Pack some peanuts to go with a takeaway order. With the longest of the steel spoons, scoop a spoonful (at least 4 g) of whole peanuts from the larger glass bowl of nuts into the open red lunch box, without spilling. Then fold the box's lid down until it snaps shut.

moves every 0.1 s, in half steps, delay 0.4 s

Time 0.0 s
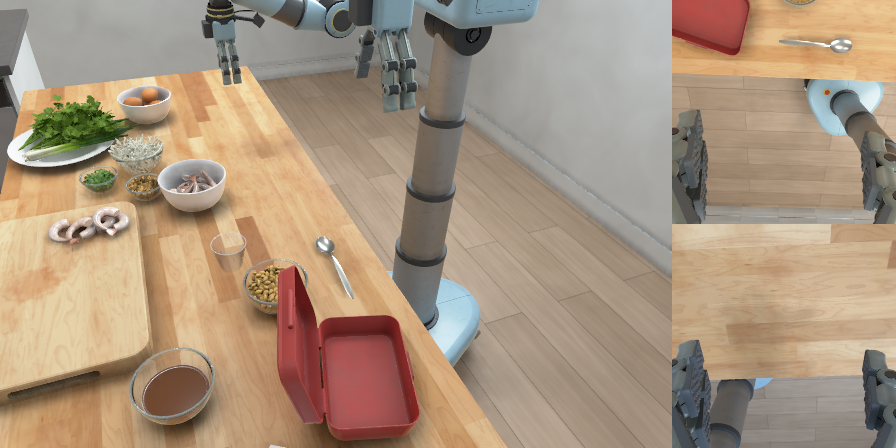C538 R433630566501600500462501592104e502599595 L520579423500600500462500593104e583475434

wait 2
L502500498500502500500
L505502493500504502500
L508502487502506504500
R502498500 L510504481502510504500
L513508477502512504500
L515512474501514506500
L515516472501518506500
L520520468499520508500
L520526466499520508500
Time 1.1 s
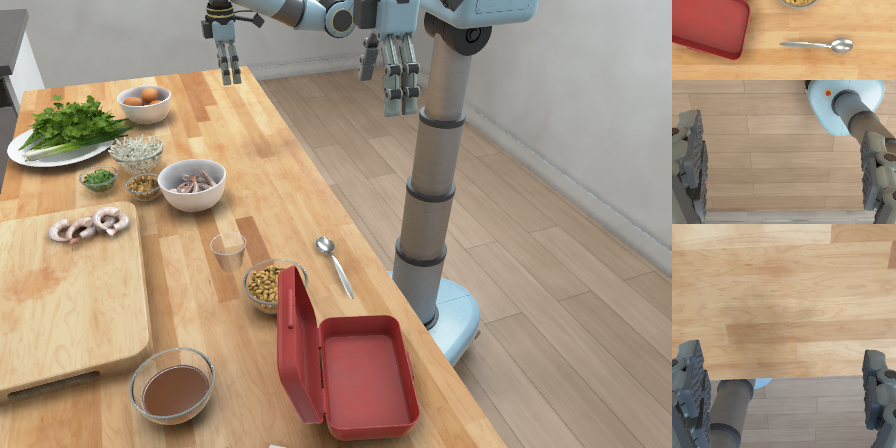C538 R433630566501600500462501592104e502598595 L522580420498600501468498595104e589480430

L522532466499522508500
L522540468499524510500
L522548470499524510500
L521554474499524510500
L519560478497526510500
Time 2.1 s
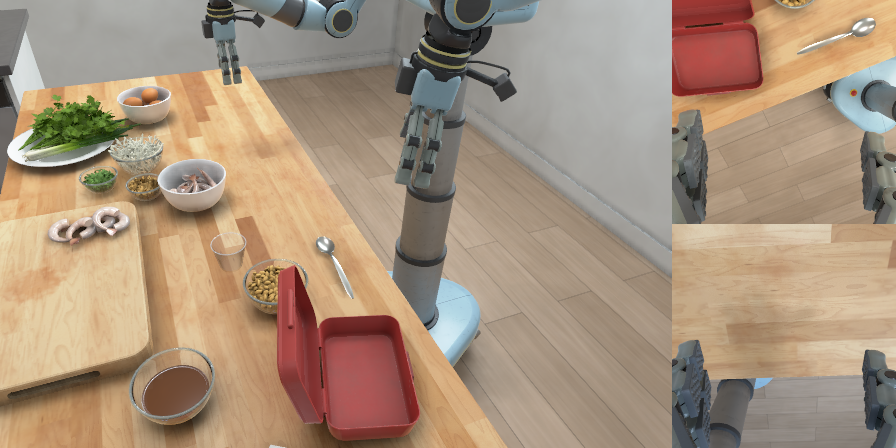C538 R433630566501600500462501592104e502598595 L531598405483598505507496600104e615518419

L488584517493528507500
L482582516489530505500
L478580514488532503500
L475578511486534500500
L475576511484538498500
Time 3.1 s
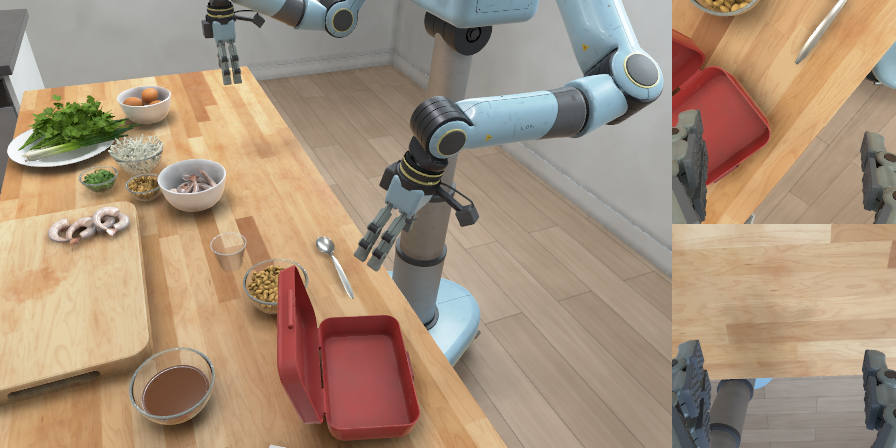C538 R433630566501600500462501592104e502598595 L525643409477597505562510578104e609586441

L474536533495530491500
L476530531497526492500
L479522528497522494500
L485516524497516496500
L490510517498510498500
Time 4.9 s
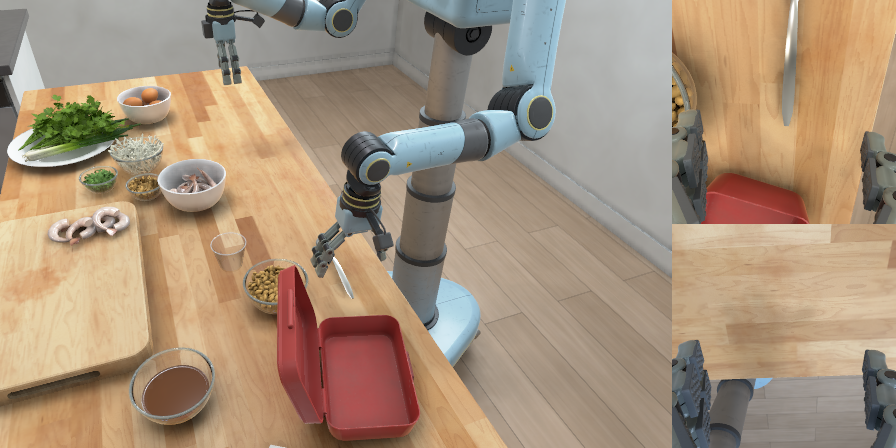C538 R433630566501600500462501592104e502598595 L512663423492600503593507537103e587602459

L494518519498500500479
L494518519
L494518519500500500475
L494522517
L496524514500502500486
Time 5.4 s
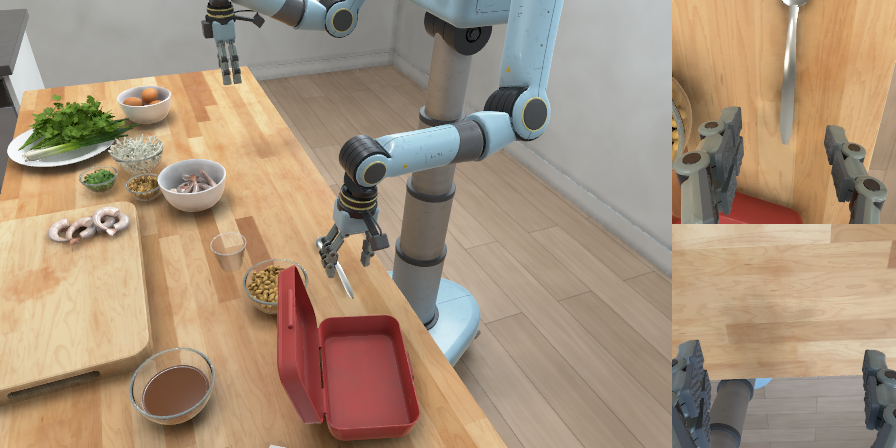C538 R433630566501600500462501592104e502598595 L511667428491600502593507536056e586604463

L497524506
L500520502
L500512500
hold
hold
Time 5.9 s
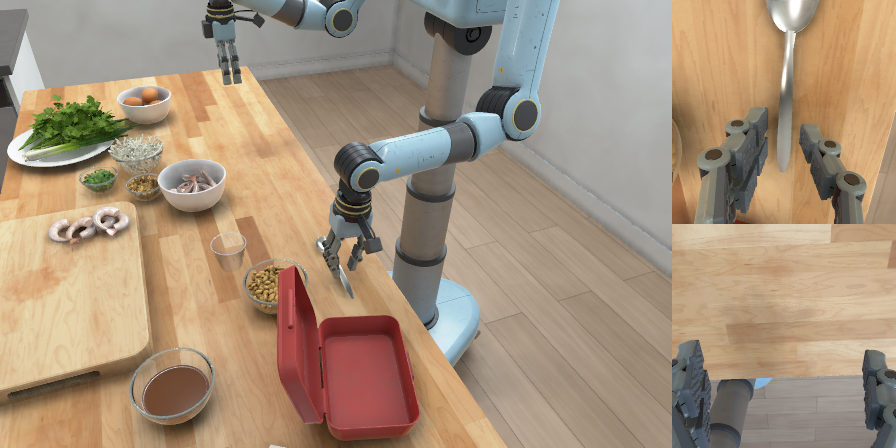C538 R433630566501600500462501592104e502598595 L509674432492600502593507536026e584606467

hold
L500500500
L500504500
L500508500
L502510500
L502512502500498500500
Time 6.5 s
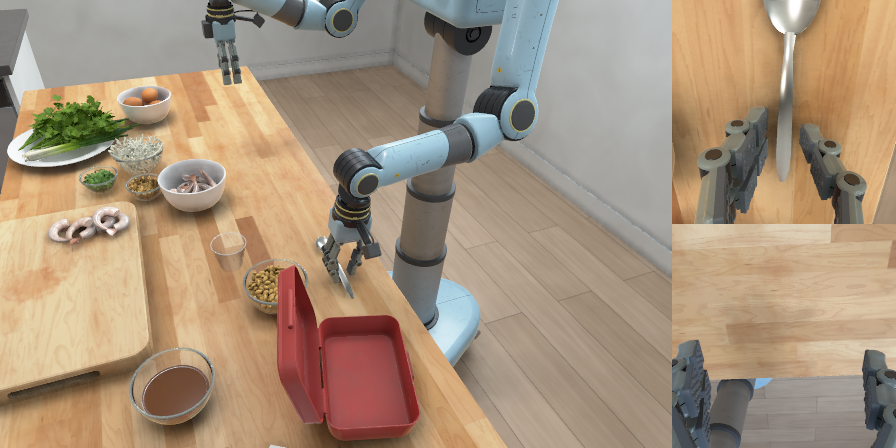C538 R433630566501600500462501592104e502598595 L509675432492600502593507536026e583606468

L500512502
L500500500500500500500
hold
hold
hold
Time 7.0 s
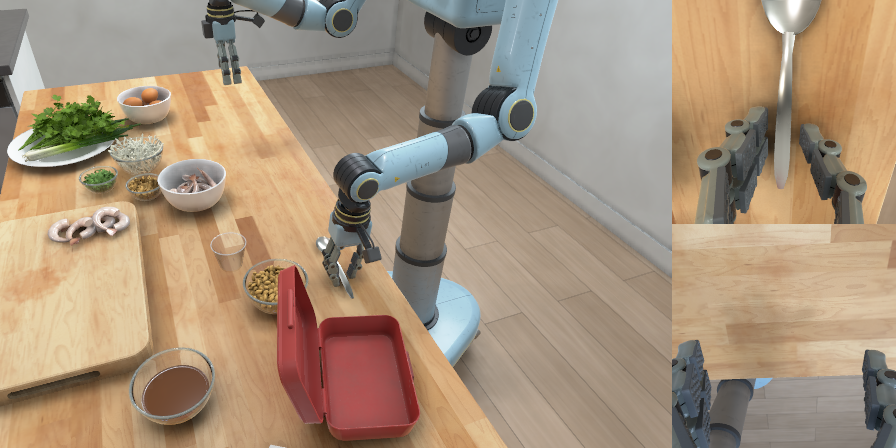C538 R433630566501600500462501592104e502598595 L510678432492600502593507536026e582606468

hold
hold
L500500500500500502474
hold
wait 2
L500498502
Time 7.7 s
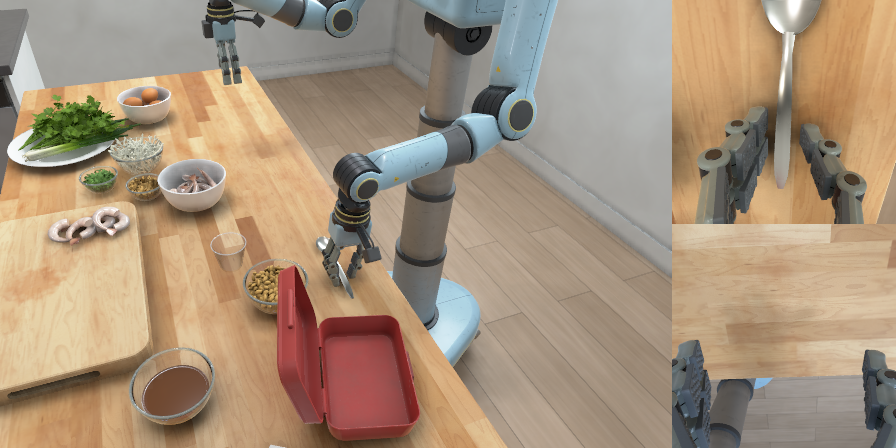C538 R433630566501600500462501592104e502598595 L509678432492600502593507536026e582606468

hold
hold
L500488500
L500476500
L498456498
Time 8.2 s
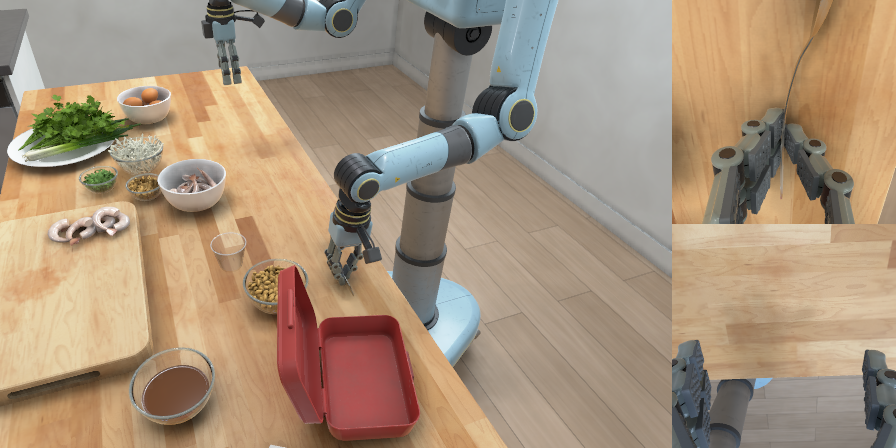C538 R433630566501600500462501592104e502598595 L509678432491600502593508536000e583606468

L490440497496500502500
L471432488485498506500
L450432478473494509500
L432434464458490513500
L423434453446486516500
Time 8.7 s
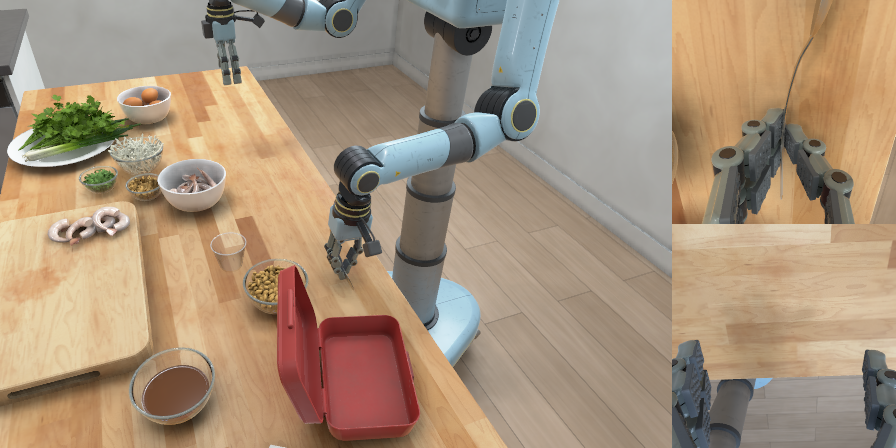C538 R433630566501600500462501592104e502598595 L509671431491600501593508536000e584605467

L430430445440482515500
L446424443436480514500
L470426444434480512500
L490428448433482508500
L507434455431484506500
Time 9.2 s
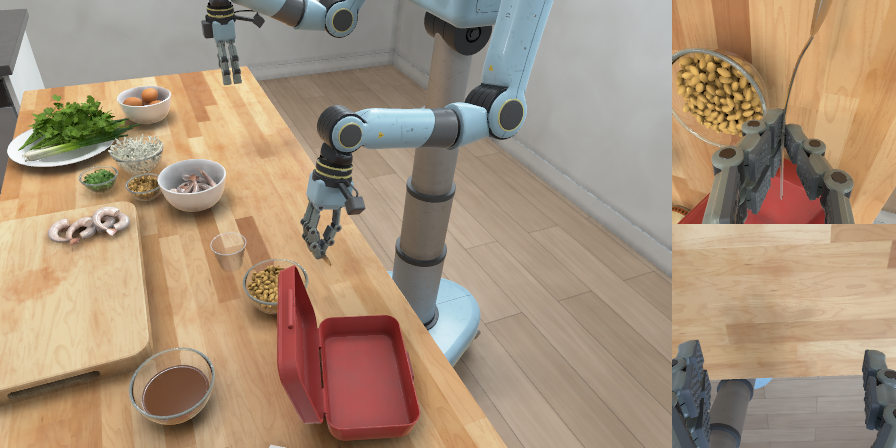C538 R433630566501600500462501592104e502598595 L493653422482593467588530537000e575607475

L521442462429488502500
L531454476430494500500
L536466486432500496500
L538484499439508491500
L535498508445514487500
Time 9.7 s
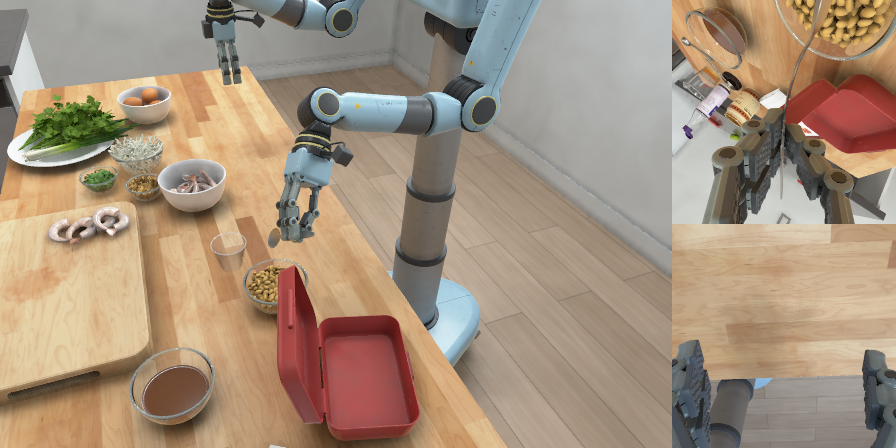C538 R433630566501600500462501592104e502598595 L489635408486556418579556524000e571609487

L527508513461514489500
L517512512477512491500
L509508507489506495500
hold
hold
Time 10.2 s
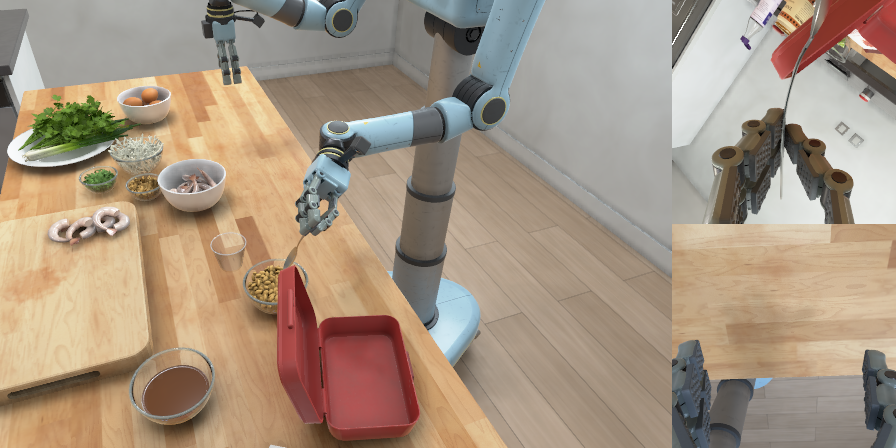C538 R433630566501600500462501592104e502598595 L498629407483506402583555489000e581612493

L496506500500500498500
L492514499498500496500
L486524500497500494500
L482532500499500494500
L486536500500500500500
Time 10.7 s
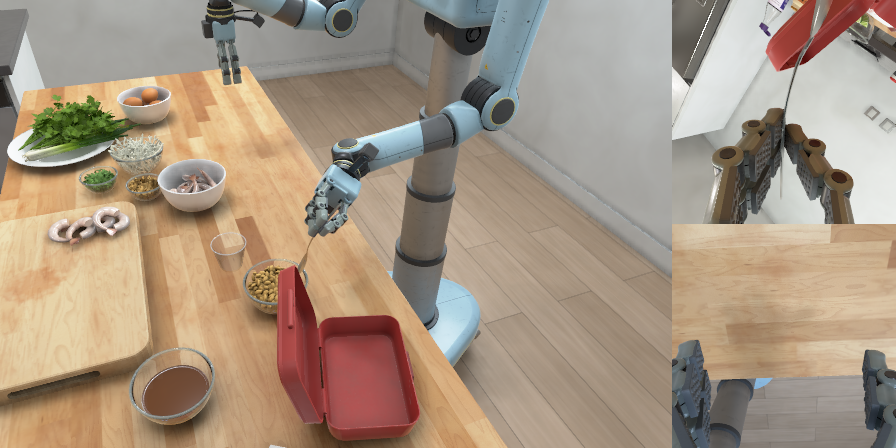C538 R433630566501600500462501592104e502598595 L500631408479499402584551481000e582612494

L494536499503500506500
L502536498506498517500
L510534497509498527500
L514536498512498536500
L517538496513498542500
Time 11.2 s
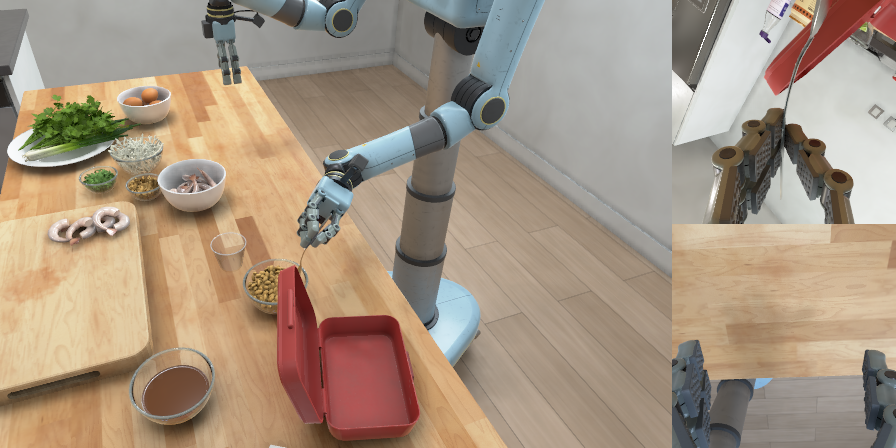C538 R433630566501600500462501592104e502598595 L496637408479498402586548481000e577611493

L517542496515498546500
L515544496515498546500
L510546497515496546500
L506544499517496546500
L504540500517498546500
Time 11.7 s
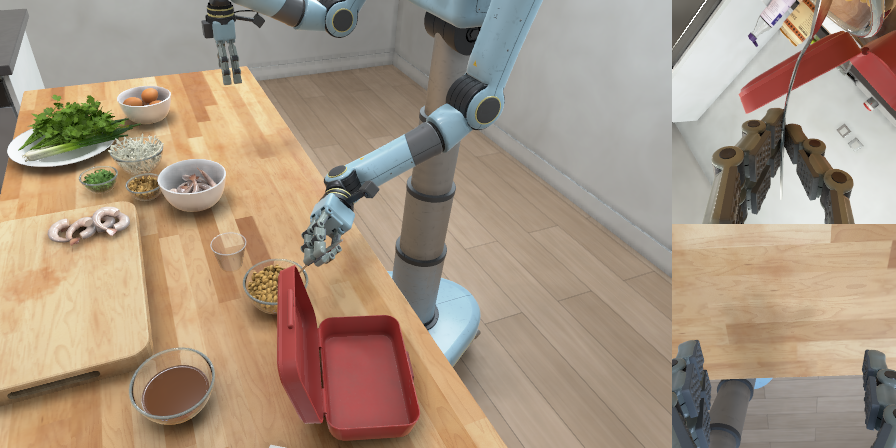C538 R433630566501600500462501592104e502598595 L499648407481501402567573488000e574611491

L504534500515498542500
L502526500514498536500
L502518498514500534500
L506512499512500532500
L508510499513500530500
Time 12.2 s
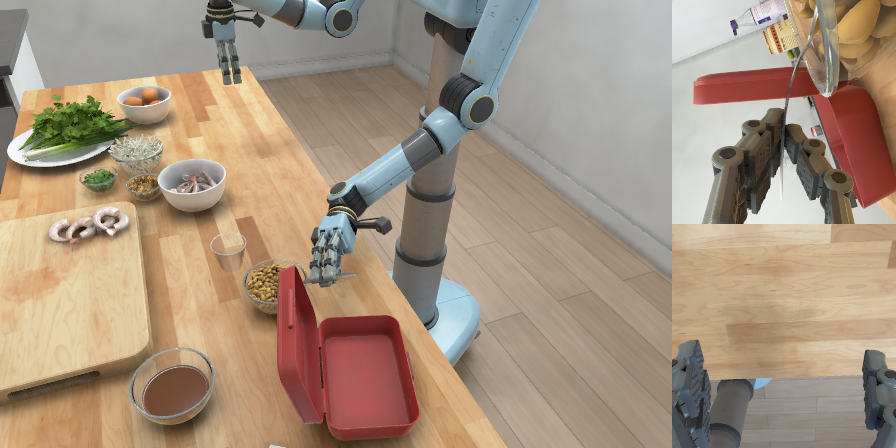C538 R433630566501600500462501592104e502598595 L501660406482506402531595500000e570609489

L506508499511500527500
L506506499507500527500
L504502498503500523500
L504496500502500520500
L504488500498500516500
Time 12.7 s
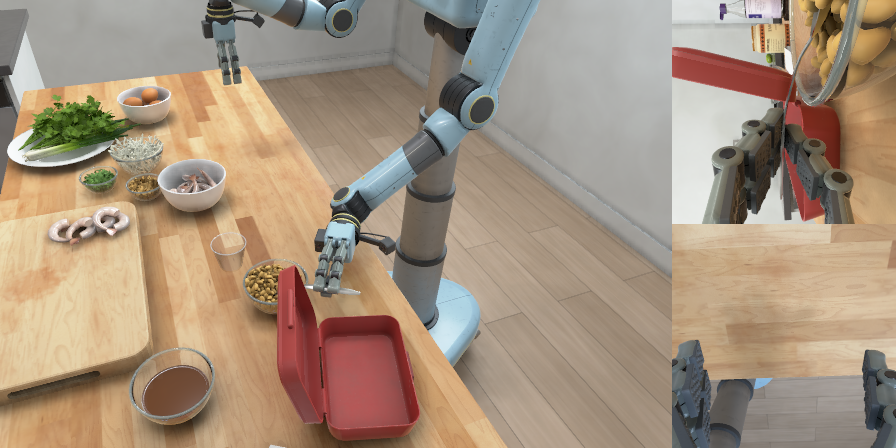C538 R433630566501600500462501592104e502598595 L502664406480512403502599512000e572610488

L504484500495500511500
L502484500493500509500
L500488500
hold
hold
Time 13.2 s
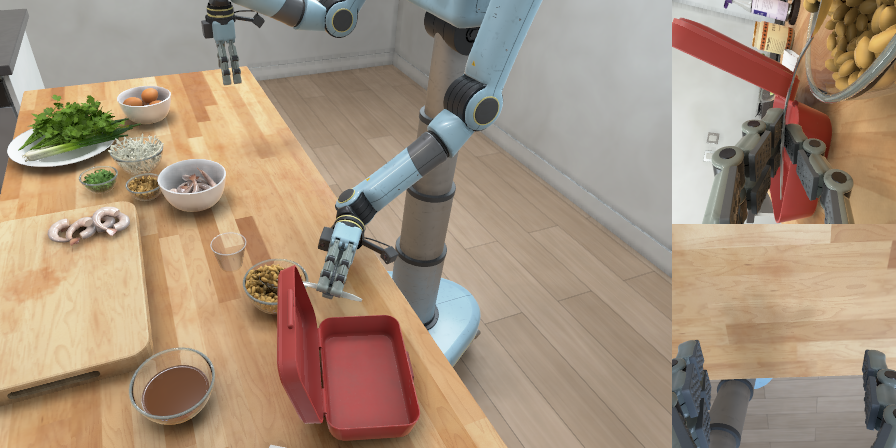C538 R433630566501600500462501592104e502598595 L503664406478510403484598514000e573610488

L502498500500498502500
hold
L500500500500500500500
hold
hold
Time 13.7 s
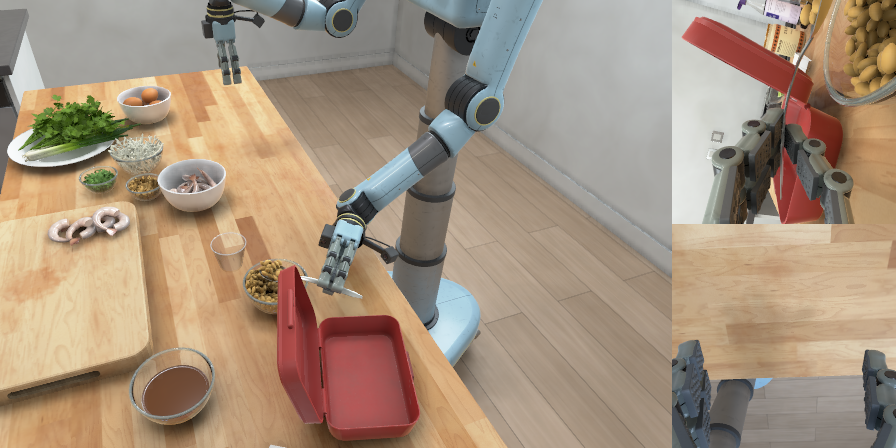C538 R433630566501600500462501592104e502598595 L504662406478506403480597511000e573610488

hold
hold
L508496499
L519492496
L533488494
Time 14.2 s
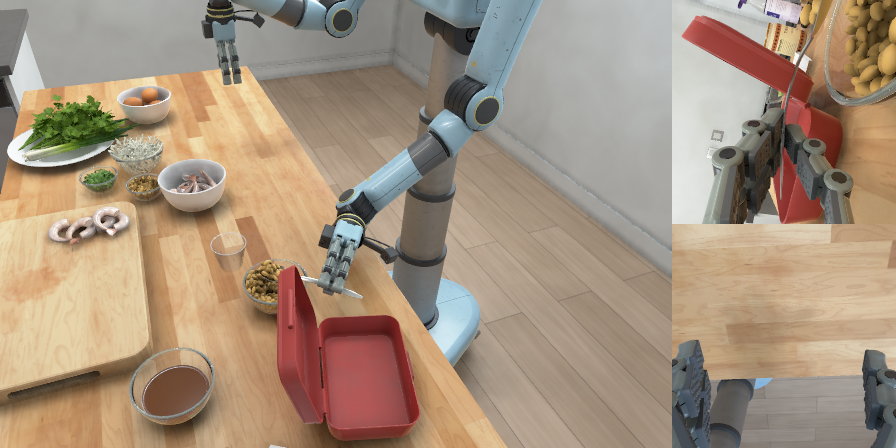C538 R433630566501600500462501592104e502598595 L504662406478506403480597511000e573610488

L548486490
L562480485
L573476483498500500500
L581474481
L581476477
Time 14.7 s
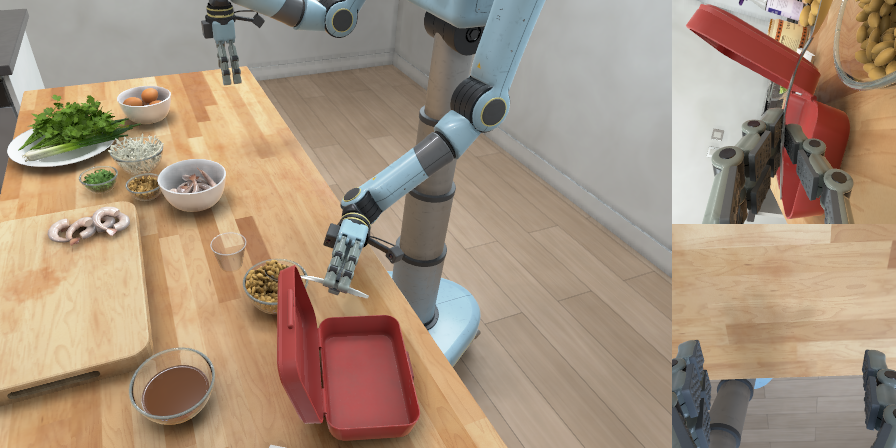C538 R433630566501600500462501592104e502598595 L508660405478507403480597511000e582612489

L574480471498500500500
L567486462
L556494450
L546504439
L535514428
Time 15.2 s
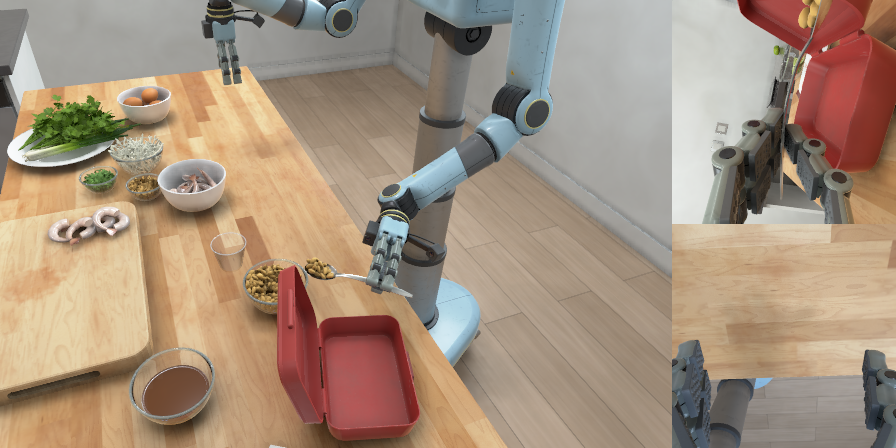C538 R433630566501600500462501592104e502598595 L528654400478506403480597511000e604611486

L527518423
L523520422500500498500
L521520424
L518518434
L514516447
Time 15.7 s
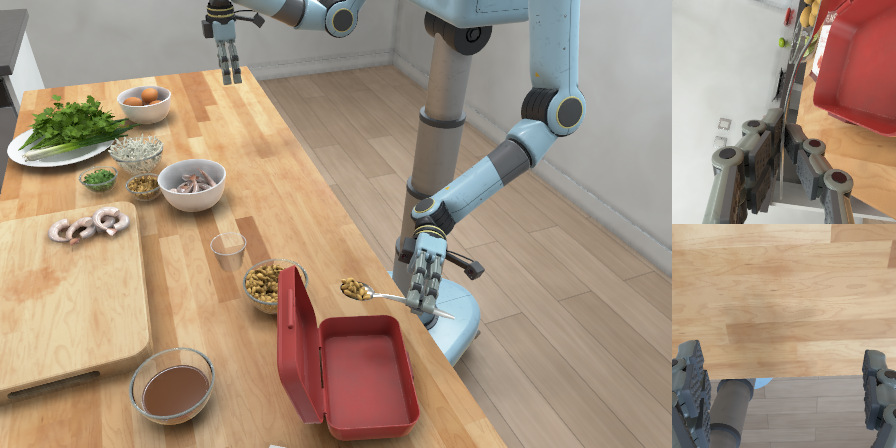C538 R433630566501600500462501592104e502598595 L540654386478505403480598510000e609608477

L510510465
L505506478
L503502490
hold
hold
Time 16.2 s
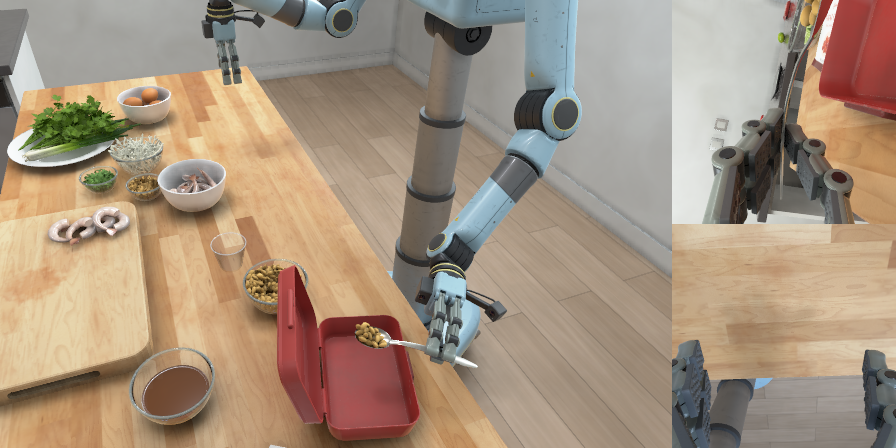C538 R433630566501600500462501592104e502598595 L546660366478505403481598509000e600605465

hold
L500494502497500490500
L498486502495498477500
L496476502491498461500
L492468501486500448500
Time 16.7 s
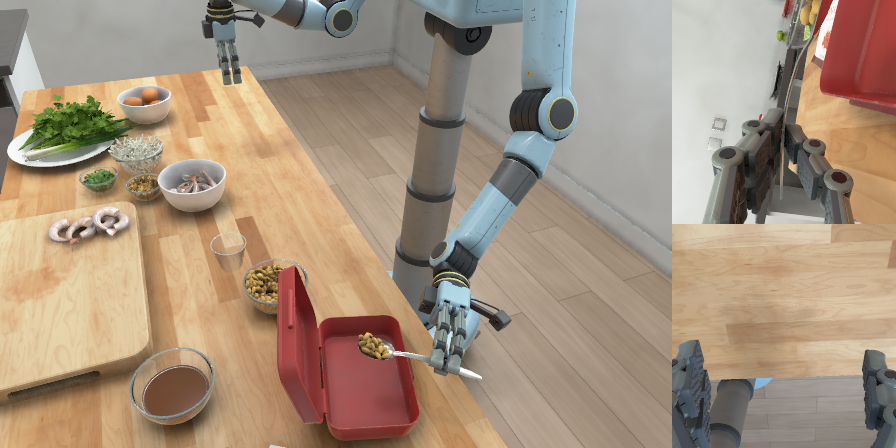C538 R433630566501600500462501592104e502598595 L547660364478506403481598510000e599604464

L487466505485500440500
L481466506483500438500
L475466507483500438500
L469466508481500437500
L463466510482502435500
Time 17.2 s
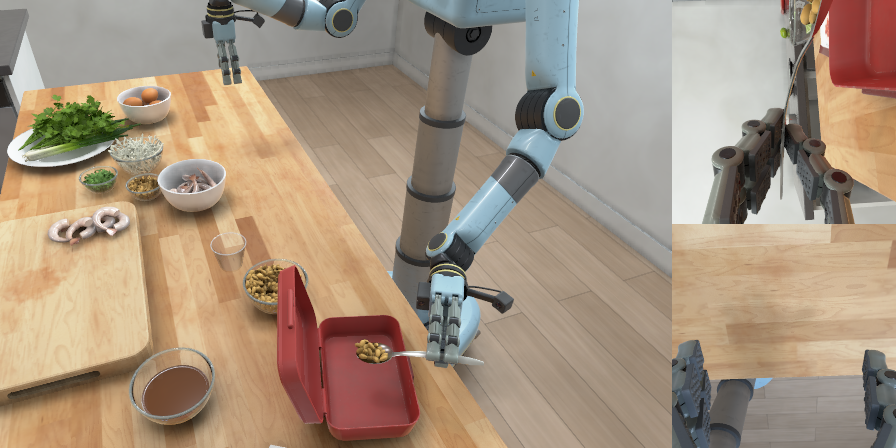C538 R433630566501600500462501592104e502598595 L545654365481505402520598501000e603604464

L456466511480502435500
L452472514480502433500
L448478516482502433500
L446482514482504433500
L444488513482504433500
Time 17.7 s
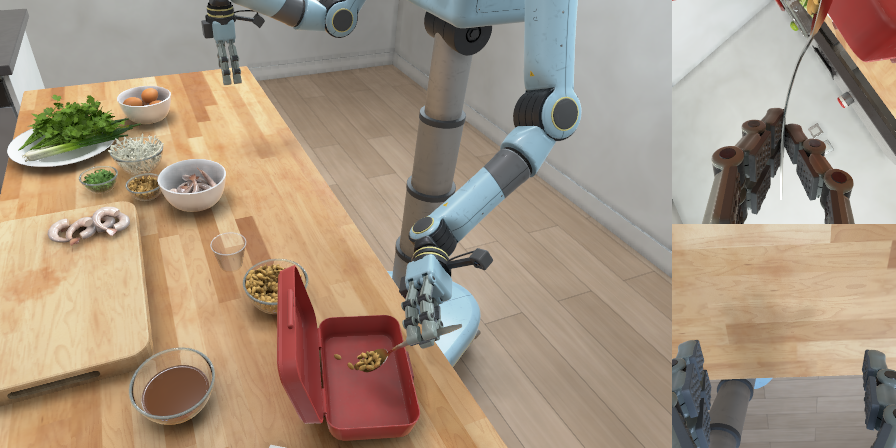C538 R433630566501600500462501592104e502598595 L536646367481500402571569487000e600605465

L444498515484502434500
L442502515484502434500
L444510515484502434500
L448516514485502438500
L460516511488502452500
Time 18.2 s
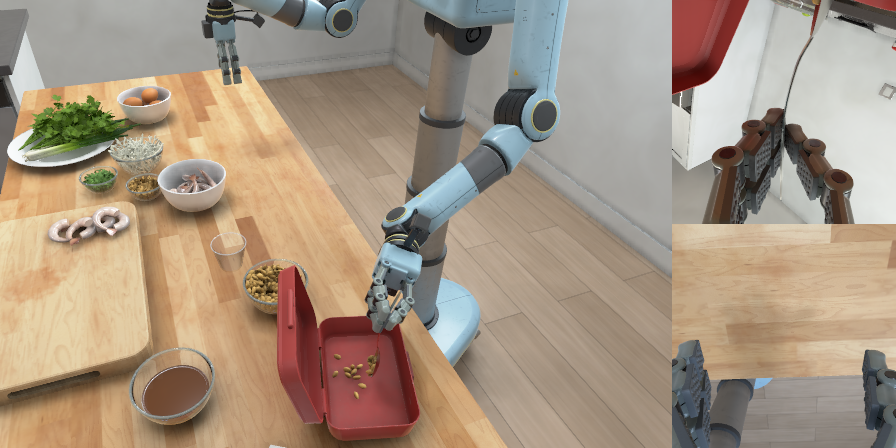C538 R433630566501600500462501592104e502598595 L521642371478497402597512478000e590606467

L475512507492502467500
L489506505496500483500
hold
hold
L500498500
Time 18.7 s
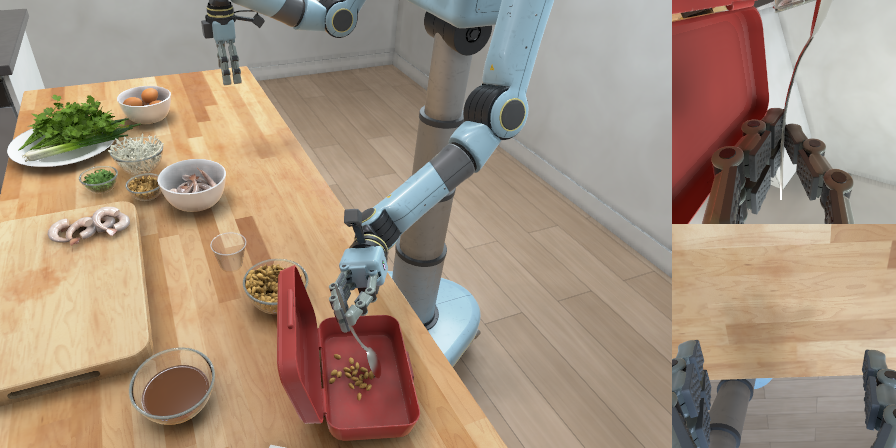C538 R433630566501600500462501592104e502598595 L509646374475496403590463478000e578605469

hold
hold
L508486499503500506500
L517470496506500517500
L531448492510500533500
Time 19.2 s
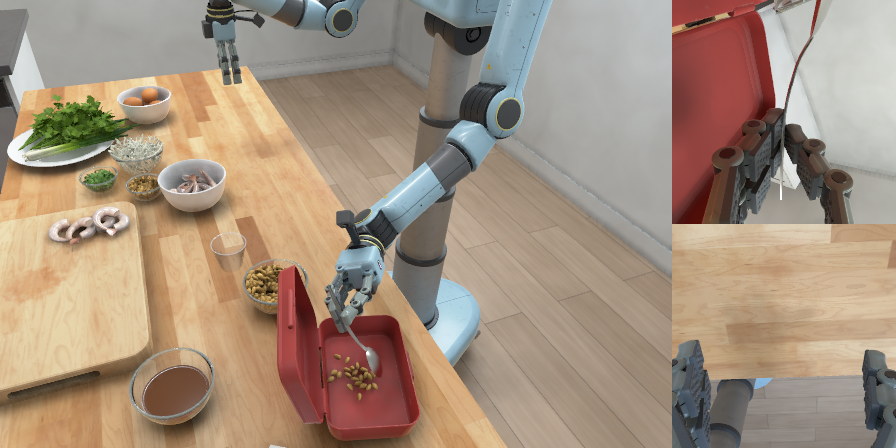C538 R433630566501600500462501592104e502598595 L509646374475497403589461479000e577605469

L539432491512498550500
L539430497519498557500
L529444508529498558500
L515472526540500555500
L501500542548502552500
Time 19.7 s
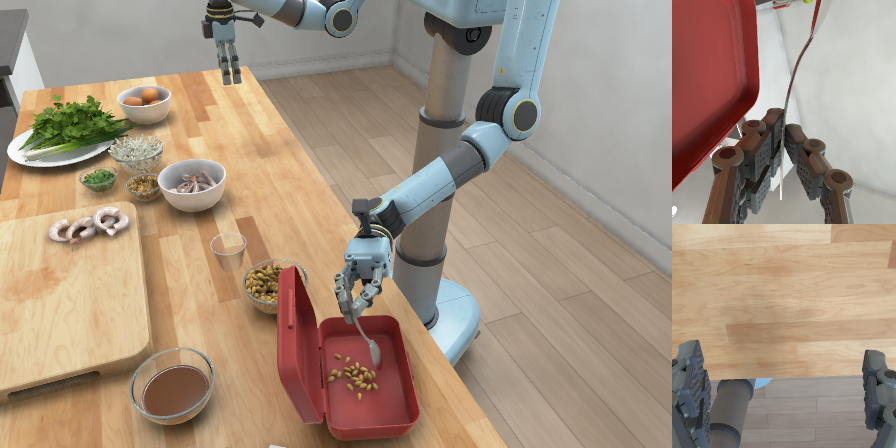C538 R433630566501600500462501592104e502598595 L514636372476498403596484477000e589606468

L489524557555506547500
L484542569560506541500
L482556582564506538500
L481564594566506534500
L483570605569504528500
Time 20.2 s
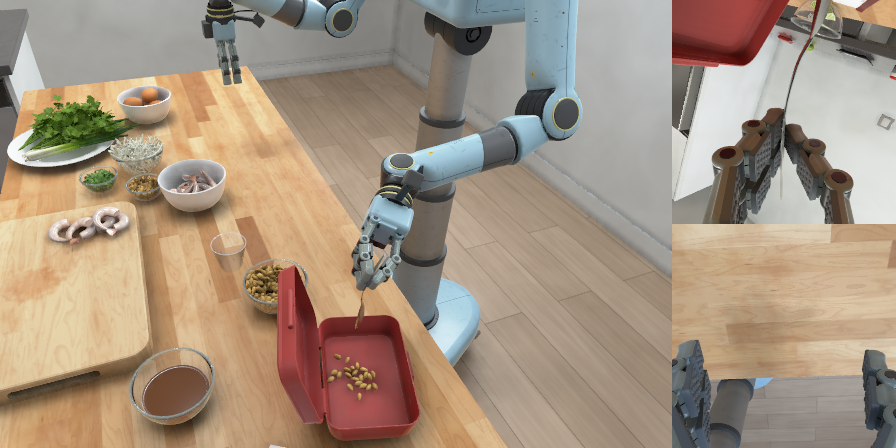C538 R433630566501600500462501592104e502598595 L517631381471523407590540482000e605605466

L485572611570504524500
L488574617570502522500
L492572618568500520500
L494570604561498515500
L496570582549498512500
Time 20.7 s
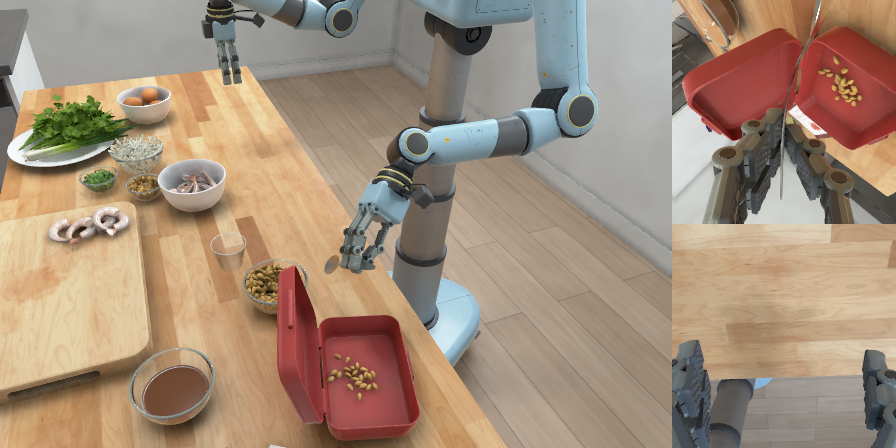C538 R433630566501600500462501592104e502598595 L512648406456561434573567513000e612605470

L500568550532498506500
L501564524516500502500
L501550510
L502538502
L502524500
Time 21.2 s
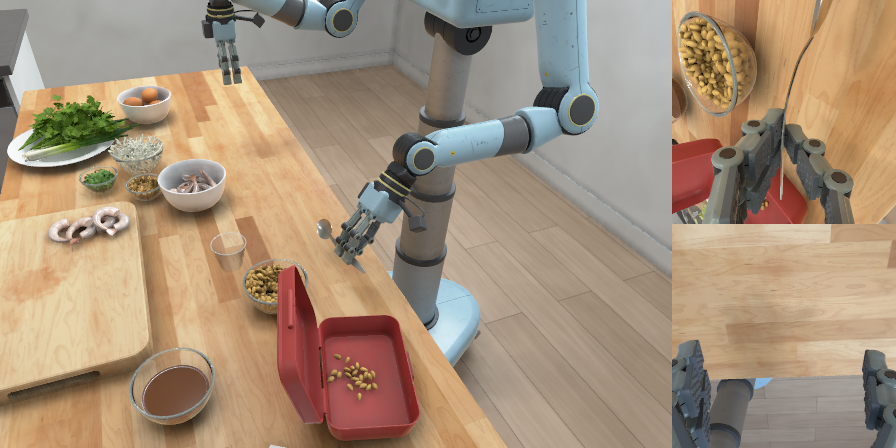C538 R433630566501600500462501592104e502598595 L511664429447578466564563544000e614606476

L500512500
hold
hold
hold
L502500500500500500510
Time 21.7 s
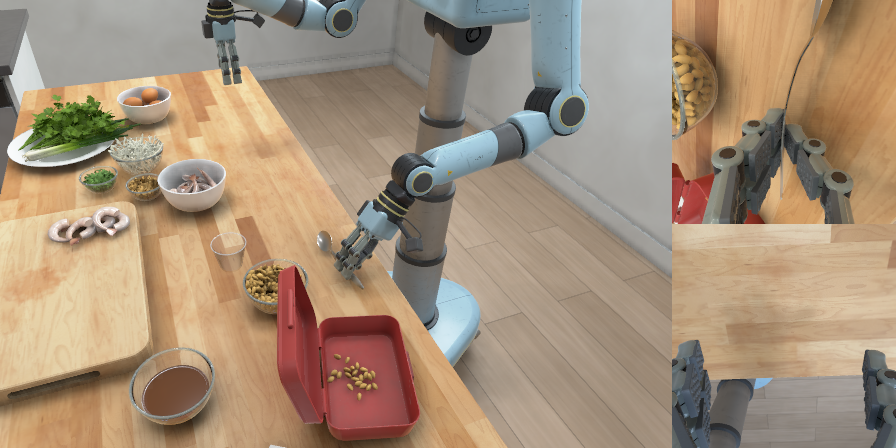C538 R433630566501600500462501592104e502598595 L511675431447579469564561547000e611608479

L502500500500500500506
hold
L500498500
L500498500500500500510
L500496500
L500496500500500500516
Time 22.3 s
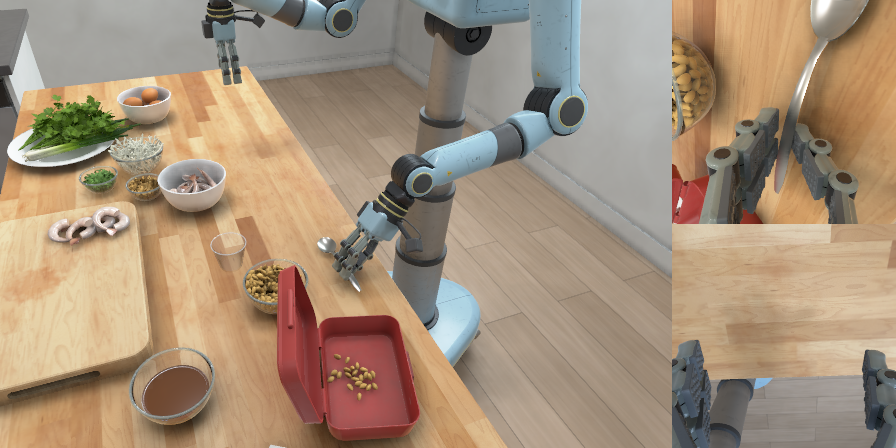C538 R433630566501600500462501592104e502598595 L511675431447579469564561547012e611608479

L500496500
L500496500
hold
hold
hold
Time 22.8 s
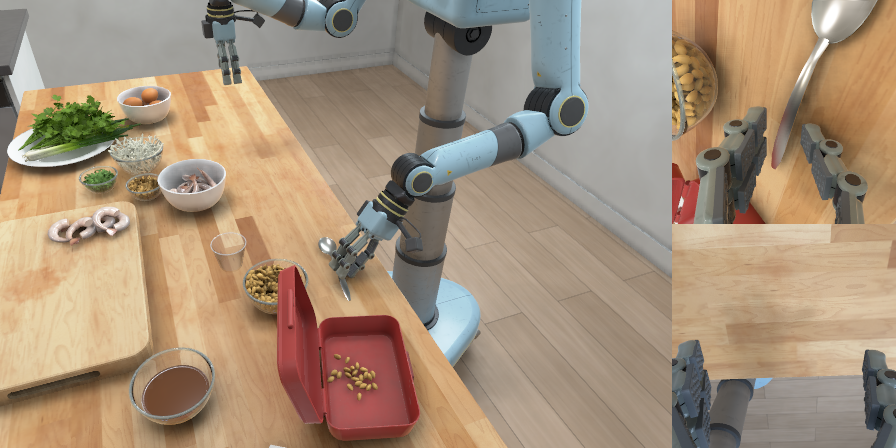C538 R433630566501600500462501592104e502598595 L511675431447579469564561547031e611608479

L502486502
L500472502502500500497
L492454497502498502500
L479440491504494502494
L456430481506488501500
L431426470508484501493
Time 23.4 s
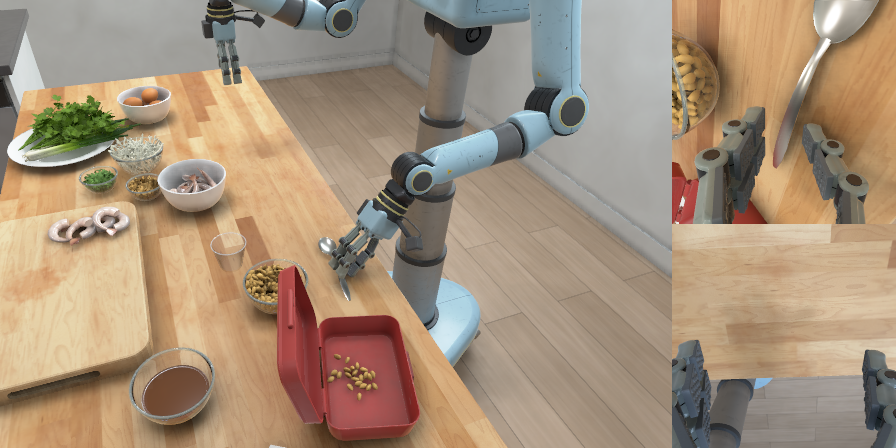C538 R433630566501600500462501592104e502598595 L511673431447579469564561547031e612608479

L410428461512478503500
L399432456514474504492
L397432453514474504500
L399432452514474504491
L412438441514474504500
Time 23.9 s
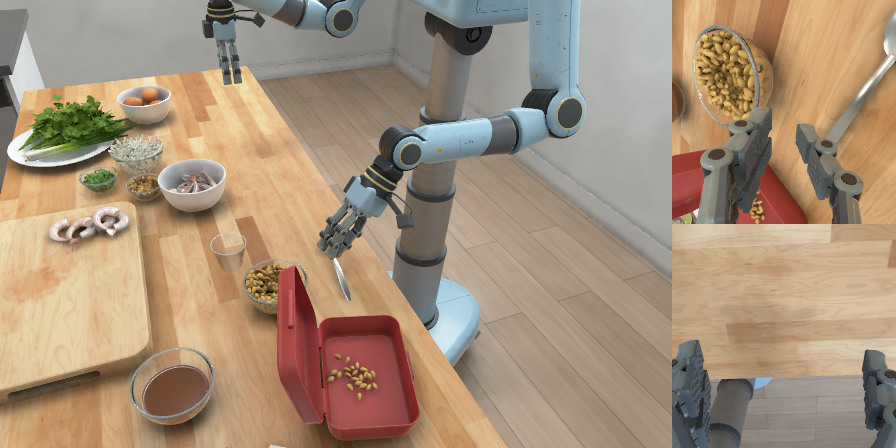C538 R433630566501600500462501592104e502598595 L499656426449580468558559556015e600608472

L432446429514474504500
L461458409512472503500
L487468390512472503500
L507476376514474504500
L517480371513474506500
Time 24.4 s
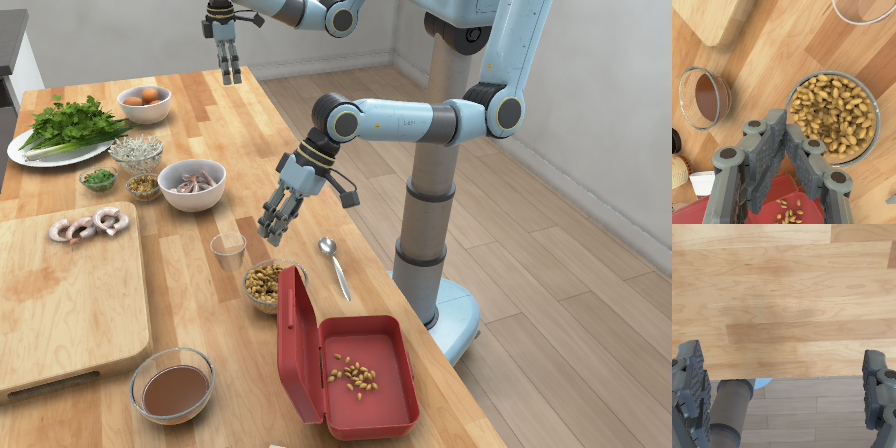C538 R433630566501600500462501592104e502598595 L474639412454583467540552575000e569601463

L519482375511474505500
L517484389510478503500
L514488419508484503500
L510492449504488500500
L509496475
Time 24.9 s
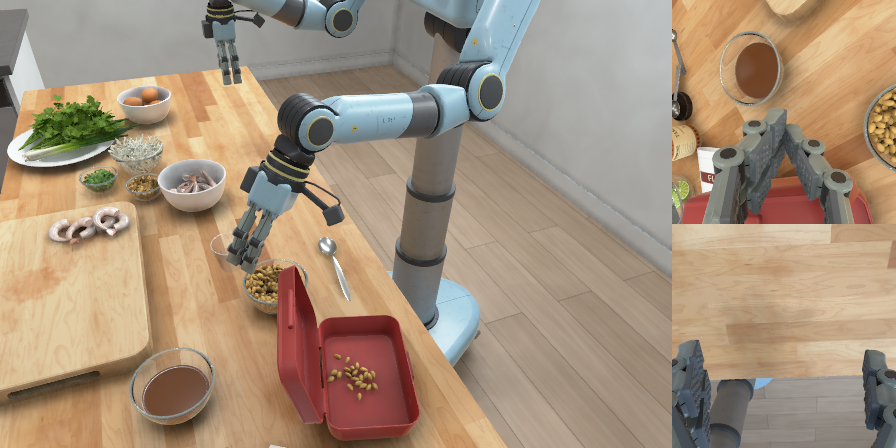C538 R433630566501600500462501592104e502598595 L472632382459585467518542589000e557583446

hold
hold
hold
hold
hold
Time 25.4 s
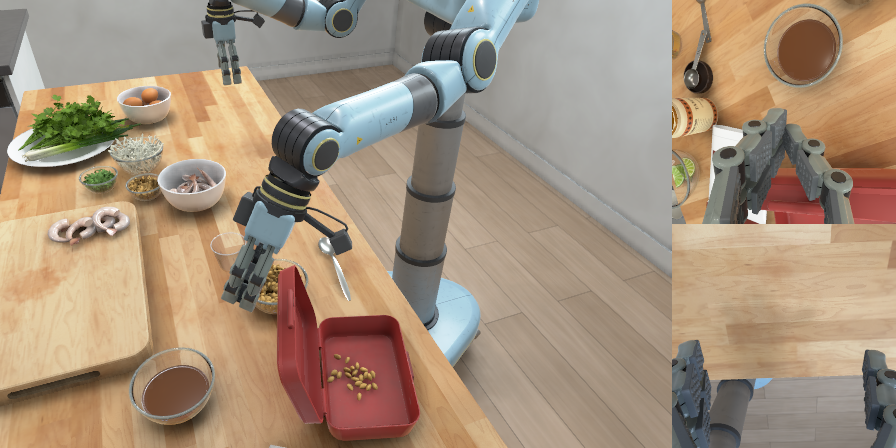C538 R433630566501600500462501592104e502598595 L474629366462587468508538592000e551572441

L502514500
L504528500
L510540499
L520542500
L538528503
L552508504500500502500
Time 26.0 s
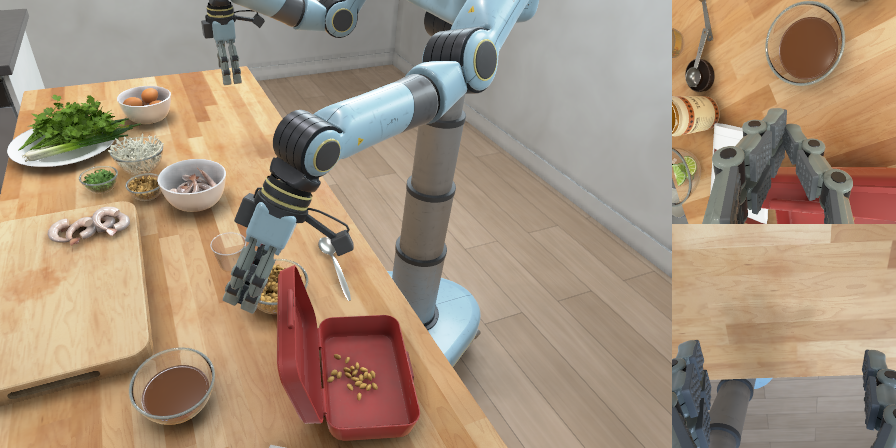C538 R433630566501600500462501592104e502598595 L474632366462587467508538592000e551572441

L564494506
L571490509
L575490509
L577494509
L579502510
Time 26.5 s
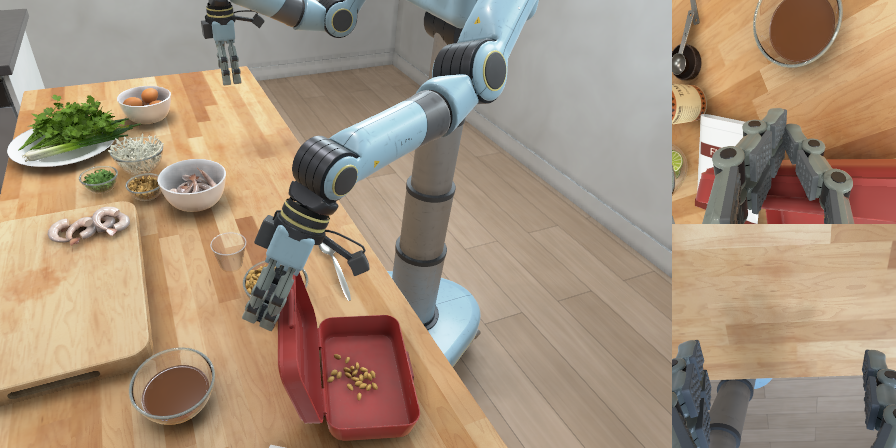C538 R433630566501600500462501592104e502598595 L483638367462586467507538592000e563581441

L580508508
L578516507
L573522509
L570532508
L566540506
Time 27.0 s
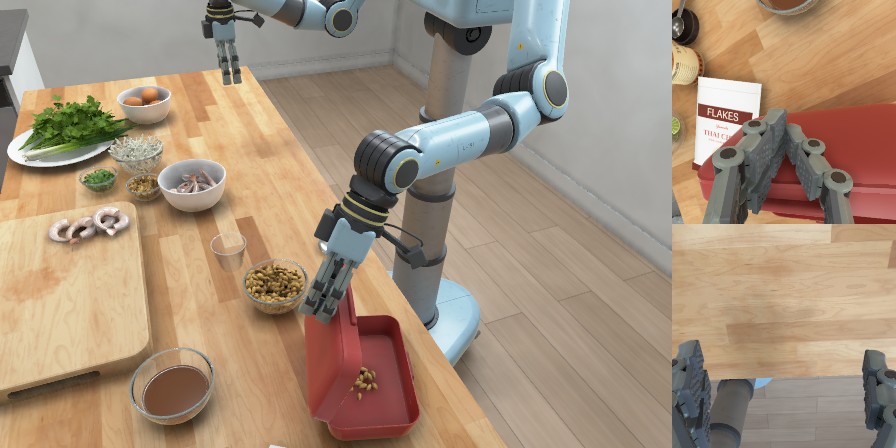C538 R433630566501600500462501592104e502598595 L503637369462586467507538592000e589585438

L556546505
L546546505
L536542504
L526534503
L516524502
